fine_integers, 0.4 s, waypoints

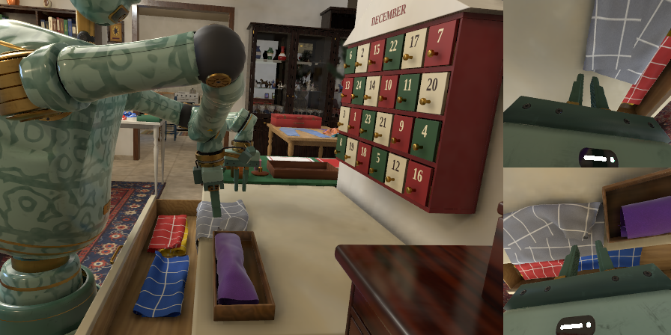R 443 -23 818, 14 10 -98, 3 -99 -10, 30. L 525 236 804, 0 -1 -100, -100 1 0, 14. Base. Camera 414 -885 1118, 12 97 -21, 99 -11 6
44294,-2252,81848,-30324,-300,-2175,3049,52502,23569,80359,22069,-22296,136,1397,0,0,0

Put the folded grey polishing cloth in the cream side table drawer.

45608,-2431,82154,-30311,-4737,-1735,3549,52427,23207,80445,22070,-22295,137,3597,0,1,0
